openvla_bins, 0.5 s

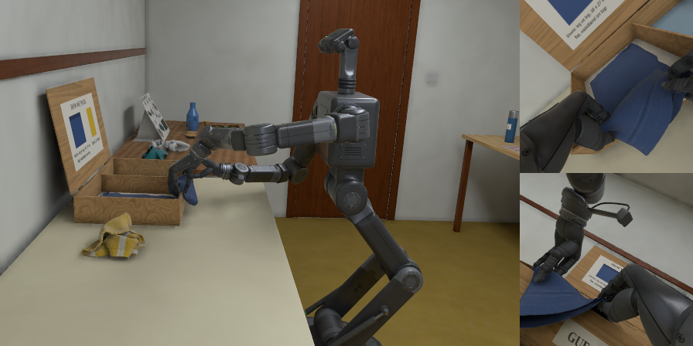R -281 2 2020, -86 44 -28, -32 -87 -38, 0, tips 14 33 125, 21 47 125, 3 48 126, -13 47 122, -28 49 109. L -288 59 1898, -5 97 24, 100 3 8, 13, tips 15 -28 125, 21 -56 127, 4 -56 127, -13 -56 123, -28 -49 110. Base. Camera 1447, 5 -97 -24

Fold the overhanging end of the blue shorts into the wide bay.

128 128 128 129 128 128 1 128 128 128 128 128 128 128 128 128 128 128 128 128 128 128 129 123 127 128 128 128 1 128 128 128 128 128 128 128 128 128 128 128 128 128 128 128 128 128 128
